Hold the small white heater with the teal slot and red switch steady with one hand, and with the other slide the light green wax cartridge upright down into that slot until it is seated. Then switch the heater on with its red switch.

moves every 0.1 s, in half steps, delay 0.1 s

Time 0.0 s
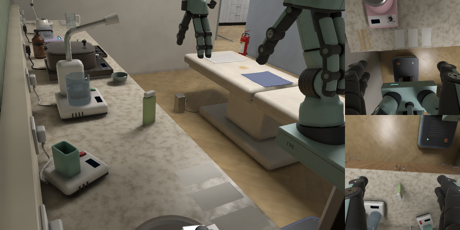C528 R520562507500600500544500410153t500408677i515590678m485590678e608494522 L562541384500600500456500590152t500592677i515409678m485409678e647495376

hold
R499502497502502501500t500504500i500497500m500497500 L493504501501502503500t500496500i500504500m500504500
R496504495503506504500t500507500i500493500m500493500 L483510502502504505500t500493500i500508500m500508500
R491510491505512507500t500510500i500490500m500490500 L467522502503506511500t500490500i500510500m500510500
R489516487508516511500t500510500i500489500m500489500 L448532504507510517500t500489500i500510500m500510500
R484520484509522512500t500509500i500490500m500490500 L431544506507516524500t500490500i500510500m500510500
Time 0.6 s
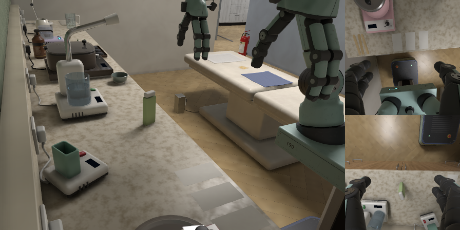C528 R518564505495600504536505407139t500418677i515580679m485580679e608493521 L555546385493600503461495592139t500582677i515420678m485420678e646496374

R480524482512526516500t500508500i500489500m500489500 L418552508509518530500t500492500i500511500m500511500
R479528480513528518500t500506499i500490499m500490499 L410556510510520533500t500494500i500511500m500511500
R480528478512528520500t500506499i500490499m500490499 L408556509509520534500t500495500i500511500m500511500
R478526477511528522500t500506500i500491500m500491500 L408556509508518536500t500494500i500509500m500509500
R477526479509528521500t500507500i500496500m500496500 L408558509506518535500t500493500i500504500m500504500
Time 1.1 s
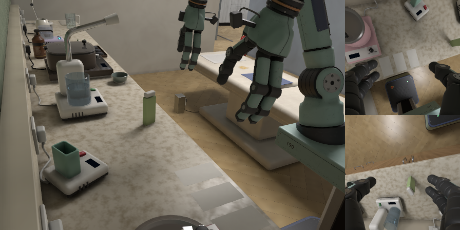C528 R512571500482597518509520402113t500429676i515564678m485564678e607493519 L530560387467594513481480596112t500571677i515436678m485436678e642499369

R479528480508528523500t500508500i500496500m500496500 L409558508505518537500t500492500i500503500m500503500
R479528480507528524500t500501500i500496500m500496500 L409558508505518537500t500499500i500503500m500503500
R480526478507526524500t500513501i500485500m500485500 L409556508502516538500t500487501i500514500m500514500
R479528480507526524500t500499500i500499500m500499500 L408558509501516537500t500501500i500501500m500501500
R477530479505526525500t500502500 L407560511500516538500t500498499
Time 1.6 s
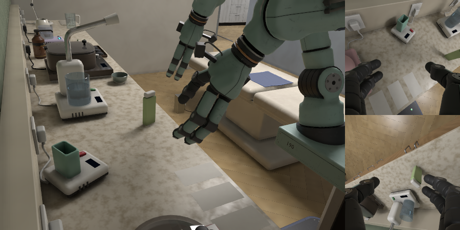C528 R506579495468589531480525405091t500440677i515554678m485554678e603494516 L505576390443579522504476597091t500560678i515446678m485446678e632507363

R477528479504526527500t500498499i500507500m500507500 L407560508500514538500t500502499
R480526478504524527500 L409558508500514538500
R479528480504524527500 L409560508500514538500
R479528480503524529500 L408560509499512540500
R478528481503522529500 L408560509497510539500
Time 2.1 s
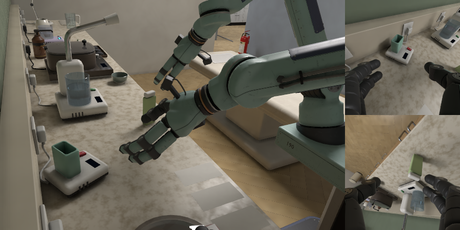C528 R500586489455579543453520414100t500438676i515560678m485560678e595496511 L480591392424557530524482595099t500562677i515440678m485440678e617526354

R480526482501520528500 L416554509496508537500
R482524483500518525500 L423550508498508533500
R484522482501516523500 L428546507497508530500
R485520485500514521500 L434542505497506530500
R487518486498512520500 L440538506496504528500
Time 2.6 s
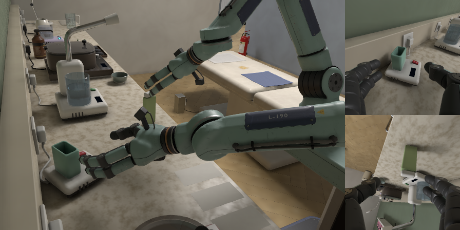C528 R495592485446567551436507423100t500438676i515560678m485560678e586500503 L459604395413535535535494594099t500562677i515440678m485440678e603556348

R490514490499510518500 L451532503497502523500
R492512493500508513500 L462524502499502518500
R494506494501504507500 L476516498501500512500
hold
hold
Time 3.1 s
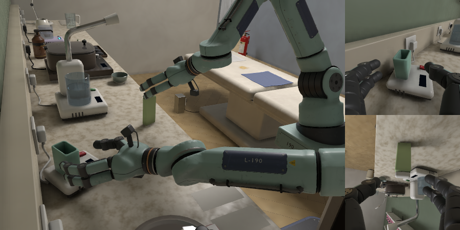C528 R492595483443562554431500427100t500438676i515560678m485560678e583502500 L451609395410524535536500593099t500562677i515440678m485440678e598575349

R502500501
hold
R498508504t500506500i500497500m500497500 L494504503t500495500i500503500m500503500
R491518509500502500500t500509500i500493500m500493500 L483510507t500491500i500506500m500506500
R482534516t500512500i500490500m500490500 L470520513500502500500t500488500i500510500m500510500
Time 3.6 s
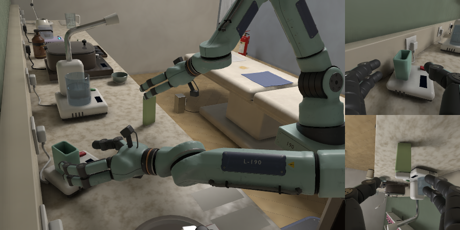C528 R492596484443562554431500428093t500443676i515558678m485558678e581503499 L449610396410524535536500593093t500558677i515442678m485442678e597578351

R478546520t500509500i500488500m500488500 L460528515t500491500i500511500m500511500
R477550522t500506500i500488500m500488500 L463532514t500494500i500512500m500512500
R479546523t500506500i500488500m500488500 L471526512t500495500i500512500m500512500
R484536516t500508500i500488500m500488500 L480520507t500493500i500512500m500512500
R490524510t500511500i500488500m500488500 L489510503t500490500i500512500m500512500
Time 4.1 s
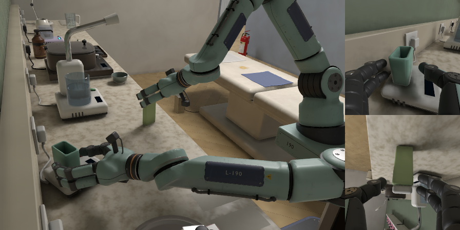C528 R486608489443562555431500428064t500454676i515541678m485541678e574508499 L441617399410524536537500593065t500547677i515459678m485459678e591592366

R494512506t500512500i500488500m500488500 Lt500489500i500512500m500512500
Rt500512500i500489500m500489500 Lt500488500i500512500m500512500
R500500500t500510500i500495500m500495500 L500500500t500488500i500512500m500512500
Rt500503499i500498499m500498499 Lt500488500i500506500m500500499
Rt500509497i500493497m500493497 Lt500497499i500502499m500503499
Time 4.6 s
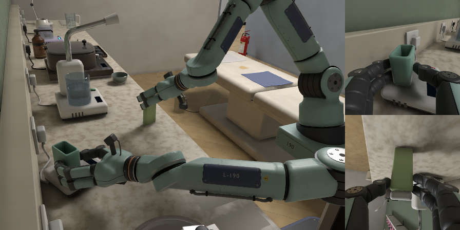C528 R485610490443562555431500428047t500464677i515533679m485533679e573509499 L440617399410524536537500593040t500533678i515472679m485470679e591593367

Rt500514495i500488496m500488496 L500500500t500492497i500507497m500508497
R500500500t500516495i500487496m500487496 Lt500487495i500513496m500515496
Ri500487497m500487497 Lt500485495i500513496m500515496
Lt500484495i500513496m500515496
L500500500m500514496
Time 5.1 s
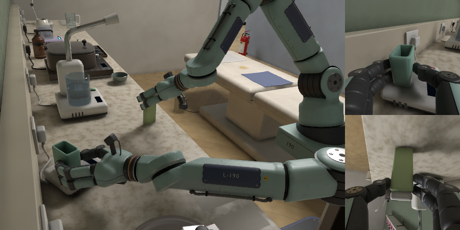C528 R485610490443562555431500428045t500465676i515532678m485532678e573509499 L440617399410524536537500593038t500533677i515473678m485471678e591593367

R501498498 Lt500484495
R498484495
R494466490500496500500
R487448474500486500500
R478438456500476500500e527480517
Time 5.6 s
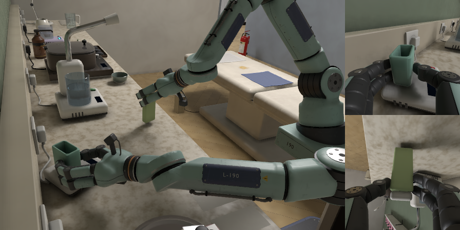C528 R484604487441562552434500425045t500465676i515532678m485532678e576507499 L440617399410524536537500593038t500533677i515473678m485471678e591593367

R466440436500464500500
R458452423500456500500
R452460412499450502500
R449464409499446502500
R448464408500446500500
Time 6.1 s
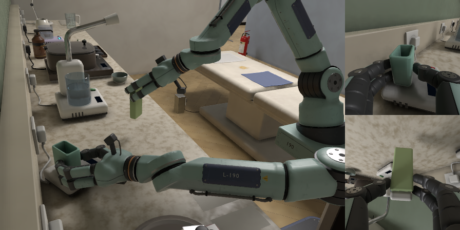C528 R474592468426562528465500406045t500465676i515532678m485532678e580504502 L440617399410524536537500593038t500533677i515473678m485471678e591593367

R448466408500446500500
R447466405499446502500
R447468410499446502500
R450470416498450499500
R455472423498458499500
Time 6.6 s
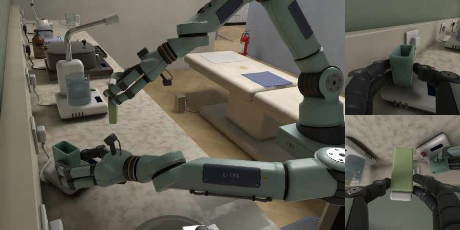C528 R458582440423562487517501401045t500465676i515532678m485532678e575508503 L440617399410524536537500593038t500533677i515473678m485471678e591593367

R458476427499462502500e459536505
R457480429499466502500
R457482433497468501500
R460484435497468501500
R463490439500468500500
